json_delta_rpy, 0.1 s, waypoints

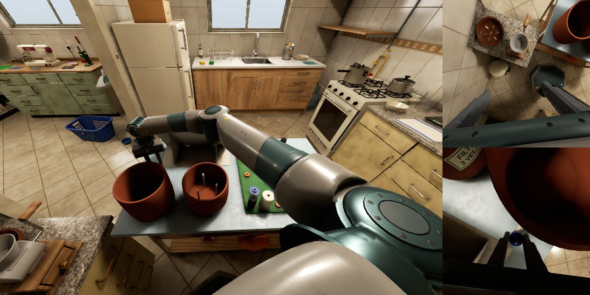R 728 -6 75, 0 0 -100, 12 99 0, 33. L 366 483 500, 0 0 -100, 0 -100 0, 128. Base. Head -31 43. Camera 127 -40 691, 63 -38 -68, -51 -86 0

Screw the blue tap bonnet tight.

{"right": {"position": {"x": -0.2, "y": 0.1, "z": 0.1}, "rotation": {"roll": -0.1, "pitch": 0.0, "yaw": -44.8}, "grip": 0.00}, "left": {"position": {"x": -0.1, "y": 0.0, "z": 0.1}, "rotation": {"roll": 0.1, "pitch": -0.1, "yaw": 0.0}}, "base": {"forward": 0.0, "left": 0.1, "turn_left": 0.0}, "head": {"pan": 0.2, "tilt": -0.1}}
